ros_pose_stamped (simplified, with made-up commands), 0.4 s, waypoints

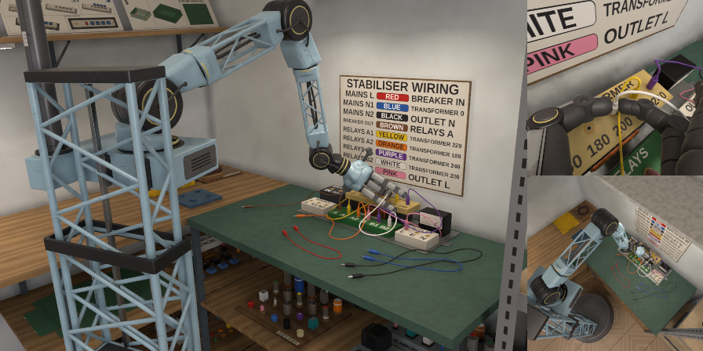R 753 -431 939, 41 -74 -54, -86 -51 4, 5, tips 0 -15 157, 30 114 165, 0 13 159, -30 115 165. Camera -857 -792 1505, 85 45 -29, 45 -89 -5
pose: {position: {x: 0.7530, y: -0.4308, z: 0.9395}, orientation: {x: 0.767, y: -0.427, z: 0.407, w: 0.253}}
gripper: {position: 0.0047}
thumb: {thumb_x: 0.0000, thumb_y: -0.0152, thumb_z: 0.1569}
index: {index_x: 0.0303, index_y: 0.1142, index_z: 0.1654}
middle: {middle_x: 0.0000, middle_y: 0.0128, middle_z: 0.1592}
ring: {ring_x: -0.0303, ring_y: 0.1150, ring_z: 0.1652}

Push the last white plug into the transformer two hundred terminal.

pose: {position: {x: 0.7524, y: -0.4299, z: 0.9297}, orientation: {x: 0.766, y: -0.428, z: 0.408, w: 0.251}}
gripper: {position: 0.0000}
thumb: {thumb_x: 0.0000, thumb_y: -0.0014, thumb_z: 0.1489}
index: {index_x: 0.0303, index_y: 0.1012, index_z: 0.1737}
middle: {middle_x: 0.0000, middle_y: -0.0113, middle_z: 0.1442}
ring: {ring_x: -0.0303, ring_y: 0.1077, ring_z: 0.1706}
